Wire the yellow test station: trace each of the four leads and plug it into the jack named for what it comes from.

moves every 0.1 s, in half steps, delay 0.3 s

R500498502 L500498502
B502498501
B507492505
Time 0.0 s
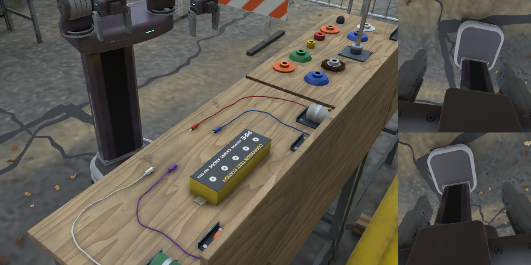C537 R428642583500600500419500441094e387551627 L506655621501600500418501442094e474555666

B515484510
B522477515
B529470519
B535464523
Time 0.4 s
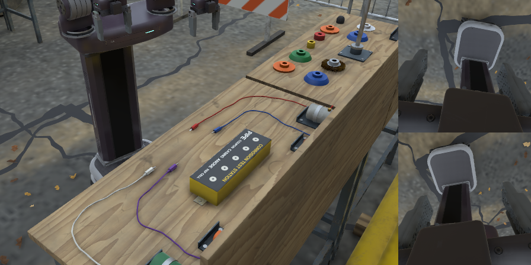C537 R429642582500600500420500441094e387551625 L506654620501600500419500442094e474555664

B541458526
B545454528
B547452530
L499500496 B548451531
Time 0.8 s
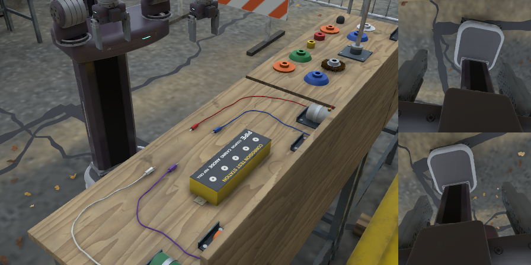C537 R431642564500600500423500436094e386551608 L505654607501600500422500437094e471555651

B549451532
R500500500 B548452531
B545454529
B541457527
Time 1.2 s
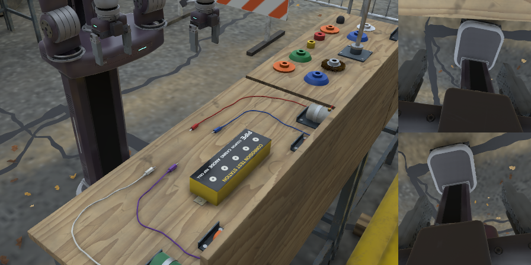C537 R435642537500600500429500429094e387551578 L506655586501600500428501430094e468555629

B537462524
B531468520
B524475516
B517482512
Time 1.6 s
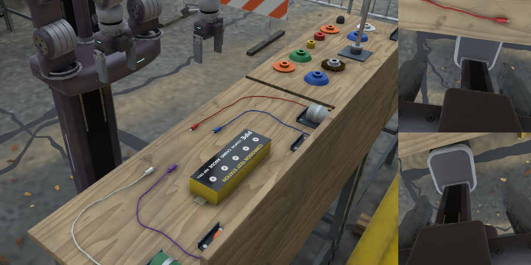C537 R442643513500600501435501424094e391551549 L509655568501600500434501425094e467555607

B510490507
hold
hold
hold
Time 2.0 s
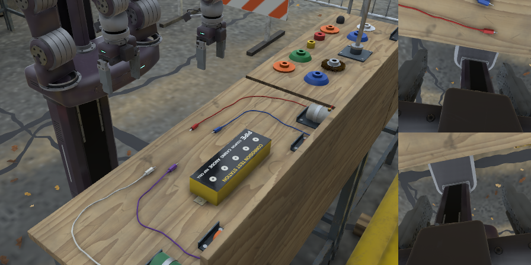C537 R447643501500600501439501421094e394551533 L511655559501600501438501422094e467555594

hold
hold
hold
hold
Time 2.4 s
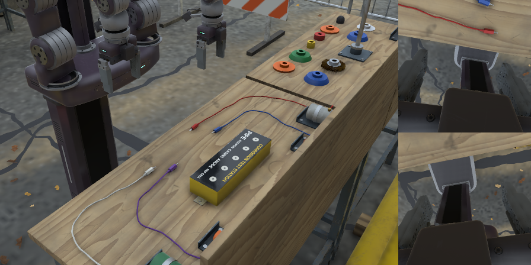C537 R447642502500600500439500421094e395551531 L511655559501600500438500422094e468555593

hold
R515518499500516500460 L500516492502484500460
R532536495501532502460 L502534482501468502460
R541546491505538505460 L506544475503462505460
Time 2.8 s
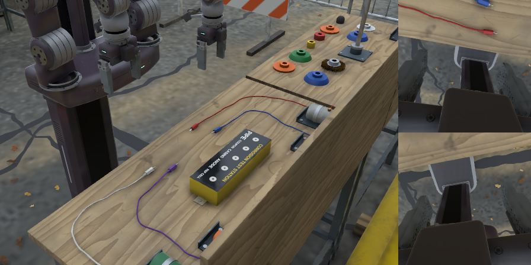C537 R447642501500600500439500421094e395551531 L511655559501600500438501422094e468555593

R541546491505538503484 L506542475504462507473
R539546493507538504500 L503542478504462509500
R534544496509538504500 L502540482504464511500
R532544495509538504500 L502538484501464513500
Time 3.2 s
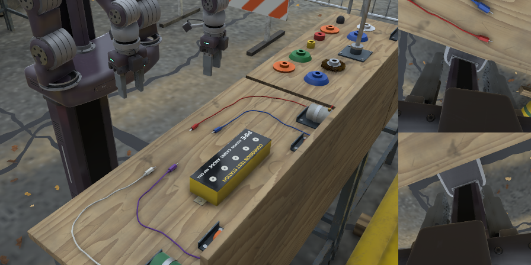C537 R455651500497600503421500439038e407553525 L512663554497600503459501409038e474559586

R532546495511538505500 L502538482501464515500
R532546495514536503500 L504538482500464516500
R530544495514536503500 L504538484500464516500
R528544494516536502500 L503538486500466516500
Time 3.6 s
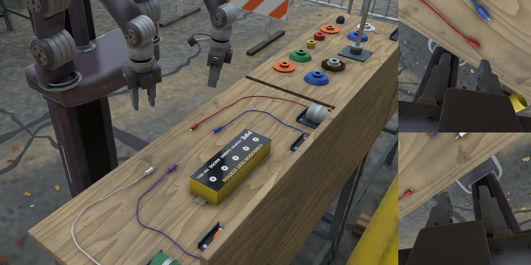C537 R461659499495599510409500459038e416557519 L513670551488599503482501402038e481564581

R526544494516534502500 L501538488500466518500
R524544493518534500500 L501536488497466520500
R522544495518534500500 L503536488495468519500
R522544495519534498500 L502536490493468519500
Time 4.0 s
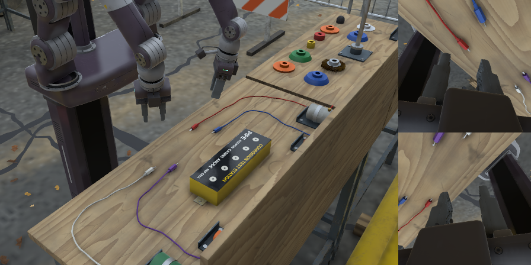C537 R469671497497597524401500487038e429566509 L514680547473596498511501401038e492573576

R520544494519534496500 L504536491491468521500
R517544496520534494500 L504534493491468521500
R515544495520532494500 L501534494491468521500
R514544495520532492500 L501534494489468520500
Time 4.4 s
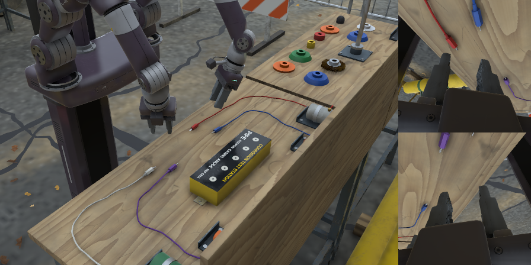C537 R474680496504593537401500512038e435574500 L515688544461591486534501406038e501582575

R514544495521532490500 L503534495487470520500
R511544496521532490500 L503532497485470519500
R509542496521532489500e505546454 L502532499483470519500e518526512
R505542497521530489500 L502530500486476515500
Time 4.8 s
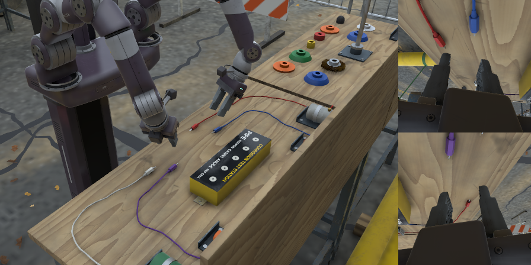C537 R477689495516587547405500532038e437581494 L515695543453584472552501415038e507588577

R503542497520530486500 L501528502489482512500
R500538498515524487500 L500518502
R500530498510516492500
R498516500505508495500
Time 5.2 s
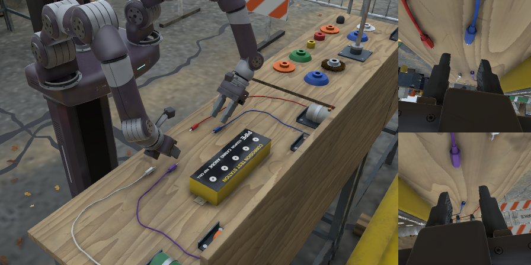C537 R479698494533577555415499552038e438590485 L516702543450574455567501426038e514597581

L498498500500500500500
hold
hold
L498498501
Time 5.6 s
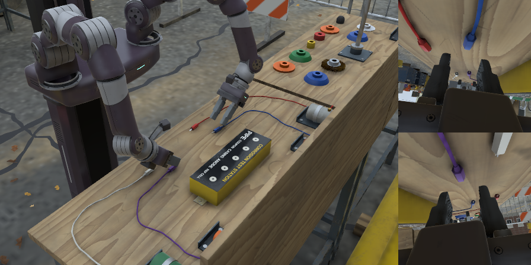C537 R479704493543571556421500561038e437599480 L516703543450572453569500428038e515600582

hold
R498498501
L495496503
hold
R498498501
hold
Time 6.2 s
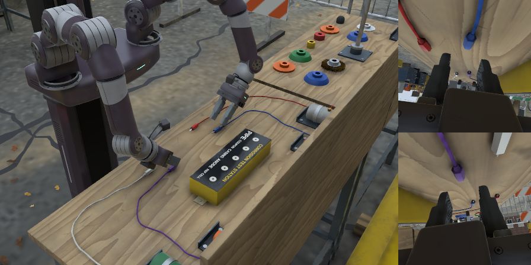C537 R479704493543571556421500561038e436598480 L516703542450572453569500428038e515601582

hold
L500518498498500500500
L503536497
L502538499
L500528500
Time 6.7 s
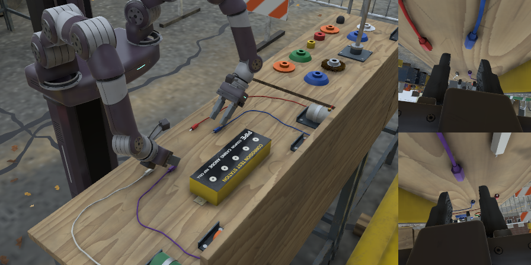C537 R479704493543571556421500561038e436598480 L516703543450572452569500428038e515600582

L500514500
hold
L498498501
hold
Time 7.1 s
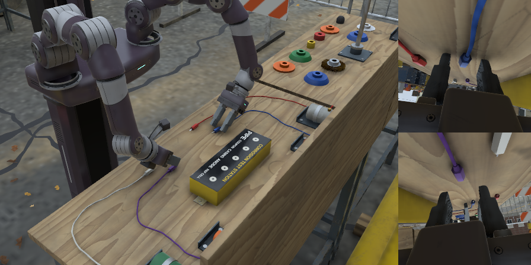C537 R479704493543571556421500561038e436598480 L517711542450572452569500428037e518607581

L498498501500500500463
hold
hold
hold
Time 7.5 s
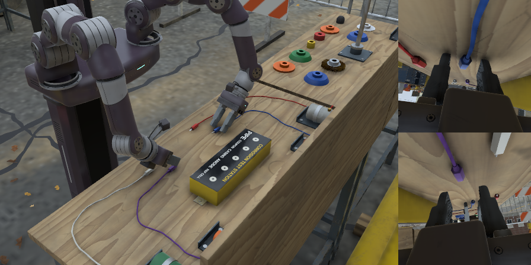C537 R479704493543571556421500561038e436598480 L517711542450572452569500428038e517607581

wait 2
L500478498503506495500
L500460498509512488500
L499452496514518483500
L497452493517522479500
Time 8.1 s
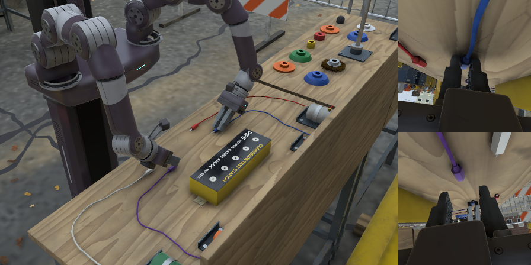C537 R479704493543571556421500561038e436598480 L516711542450572452569500427014e517607581

L500452492518526477500
L500452492516526477500
L498452491514524475500
L496452493514524475500
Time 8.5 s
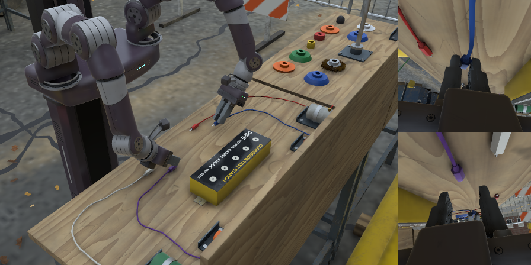C537 R479704493543571556421500561038e436598480 L517701541455583467558499419014e512596577

L494454490512526474500
L494456488512526474500
L495456486510524474500
L494458482508524473500
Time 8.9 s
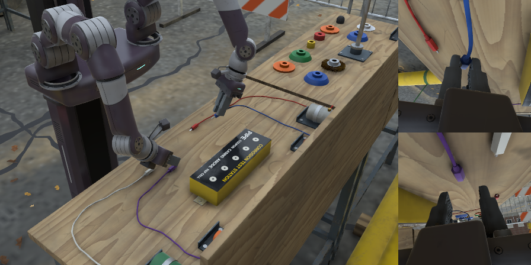C537 R479704493543571556421500561038e436598480 L517690538469594485540499408014e499582572

L495464476506526473500
L497472469507526471500
L500486465505524470500
L505498462503524472500
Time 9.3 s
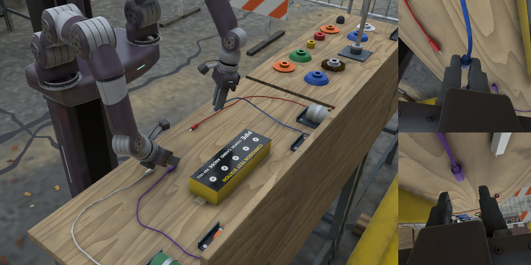C537 R479704493543571556421500561038e436598480 L516682535484599495525499403014e491576570

L506508464503524472500
L510512467501524471500
L511512470499524471500
L511510472497524470500
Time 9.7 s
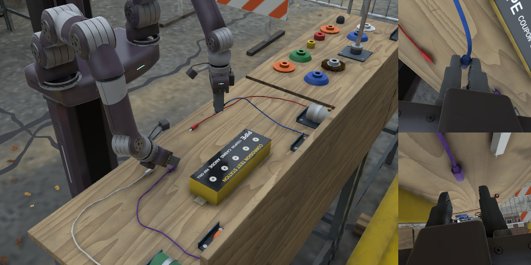C537 R479704493543571556421500561038e436598480 L517680527505600500506499400014e484573566

L513510472495526470500
L514510475495526470500
L514510475495524470500
L514510475492524471500
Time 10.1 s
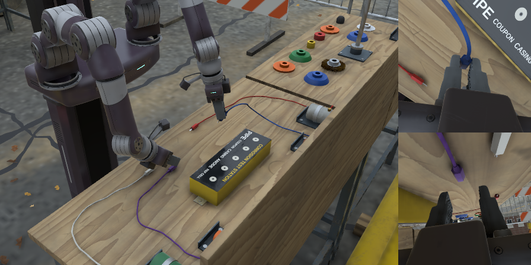C537 R479704493543571556421500561038e436598480 L519683520525597497489500401014e480575561

L518510477490524471500
L518508477488524471500
L519506480488524473500
L519506480488526473500
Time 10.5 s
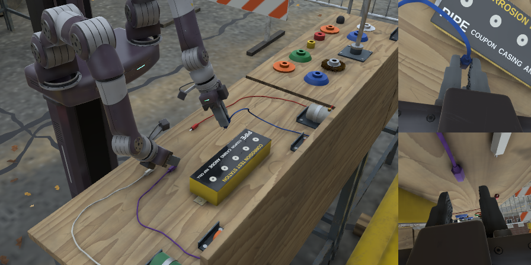C537 R479704493543571556421500561038e436598480 L522686514543589486470500404014e476579559

L521506480486526474500
Re500502498 L523506479485522476500e493552529
L533504473490514483500e509540504
L541502466494506492500
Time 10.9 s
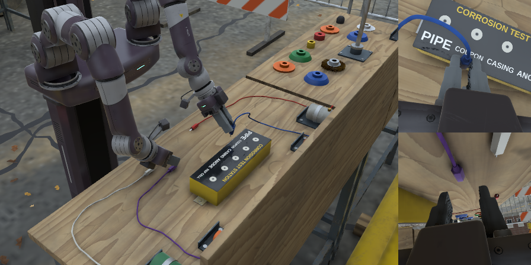C537 R479704493543571556421500561038e436598480 L526688509556578470453500412014e473588563

L538500470
L530498478
L516496492500500498500
hold
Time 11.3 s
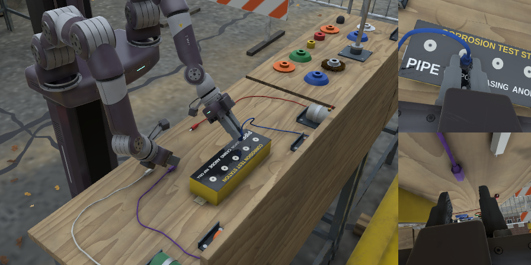C537 R479704493543571556421500561038e436598480 L533689502560570460445499416014e474596565

hold
hold
R500498502
hold
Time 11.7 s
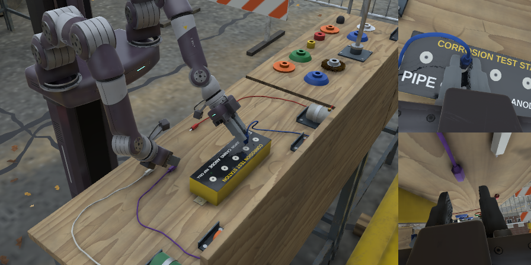C537 R479704493543571556421500561038e436598480 L536689500560570460445500416014e476597563

L501498502
L501498502
hold
hold
L502502500500500498500
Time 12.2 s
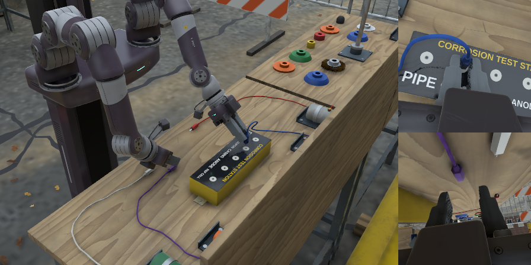C537 R479704493543571556421500561038e436598480 L536689500560570461445500416014e476598563

L502506500499500496500
L500508500
L500506500
L500508502
L499508504
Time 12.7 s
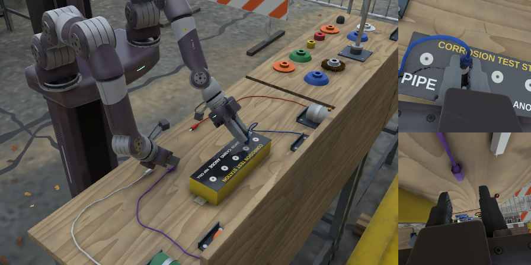C537 R479704493543571556421500561038e436598480 L537690500561569461445501416014e477599562

L497506503
hold
hold
hold
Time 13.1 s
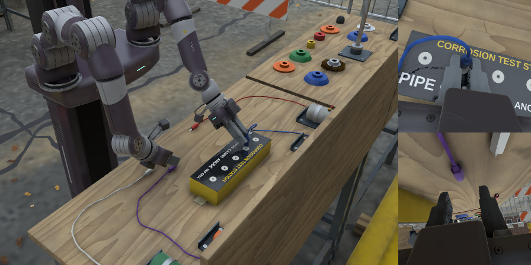C537 R479703493543571556421500561038e436598480 L536691500561568460445500416014e477601562

L501512502
L501522502501500502500
L501530502
L499534504503500505500
L499538504504500507500
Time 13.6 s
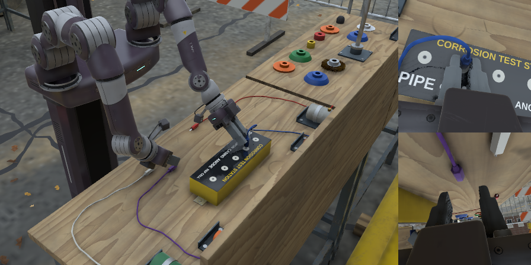C537 R479703493543571556421500561038e436598480 L536693499561568460445500416014e477602562

L499542506
hold
L499532506
L499516504505502505500
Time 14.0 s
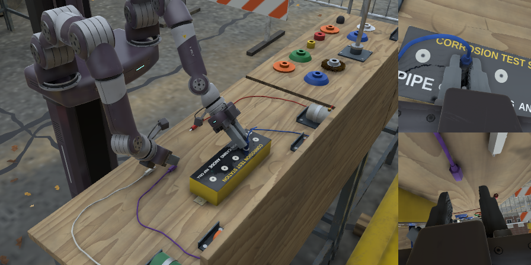C537 R478703494543571556421500561038e437599480 L537695499562568460446500416014e477604561

R504504499 L499500504503502503500
R503518497 L499496504501500502500
R500530498 L499494504
R500532500 L499496504
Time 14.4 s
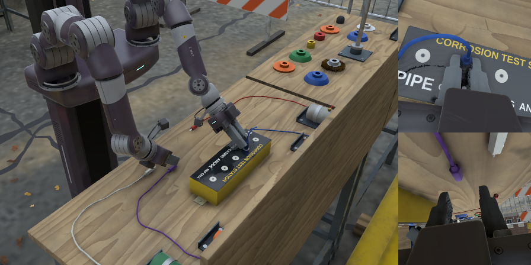C537 R479704493543571556421500561038e437599480 L537695499562568460445500416014e477604562

R500524502 L499498504
R497512503
hold
hold
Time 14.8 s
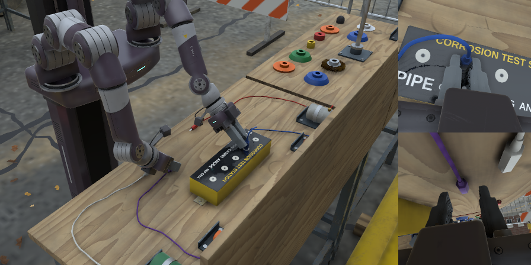C537 R480709492543571556421500561038e438603478 L537695499561569460445500416014e477603562

hold
hold
R501498502
hold
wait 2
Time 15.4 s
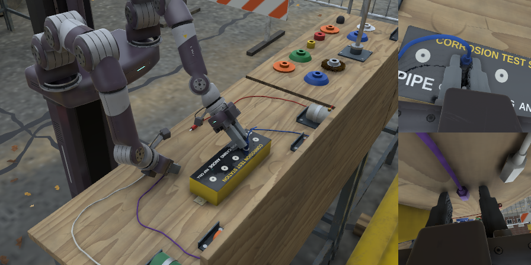C537 R479711492543571556421500561038e438605478 L537695499561568460445500416014e477603562

R499498504500500500462 L499498504500500500524
hold
hold
hold
hold
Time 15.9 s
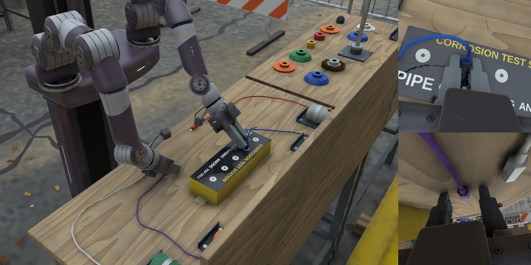C537 R480711493543571556421500561020e438605478 L537695499561568460445500416038e477603562

hold
L483492512503496503500
L467486525506492508500
L462484530509484514500
L463486528511476521500
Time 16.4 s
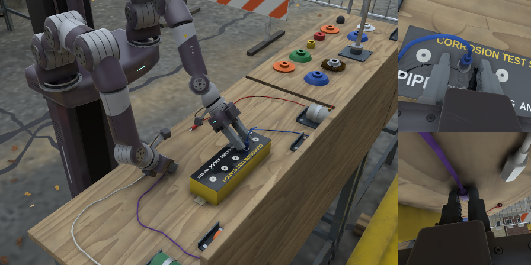C537 R480711493543571556421500561013e438605478 L535694500561569462446500416038e476602562

L463486528514472528500
L464488531514470530500
L464488533512470529500
R500496502 L463488534510472529500
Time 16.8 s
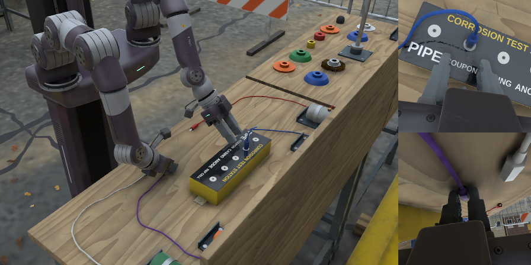C537 R479711493543571556421500561013e438605478 L529691505557578473457500410038e475594560

R500478500496492501500 L465488535508472529500
R502456500493482504500 L466490533507472530500
R504446499488474507500 L466492533505472530500
R506446499485468511500 L467492535503472531500
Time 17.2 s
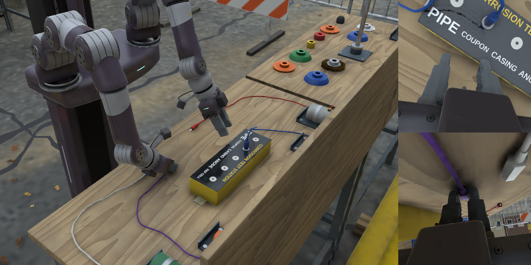C537 R480709492542571556419500559013e438603478 L521689512541591491479500402038e476583556

R506448499481468512500 L469492536501470531500
R506448499477470511500 L471494534501470531500
R506450501475470509500 L471496534499472531500
R504452499475470509500 L471496534497472530500
